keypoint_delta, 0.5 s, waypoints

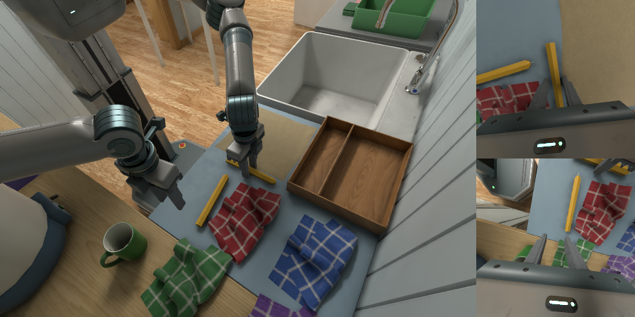R -227 530 268, 0 100 0, 90 0 -43, 46. L -33 652 427, 0 100 0, 55 0 83, 34. Base. Camera 669, -9 81 59, 99 11 0

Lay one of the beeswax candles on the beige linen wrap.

L499500499498500497504501507 B500500500
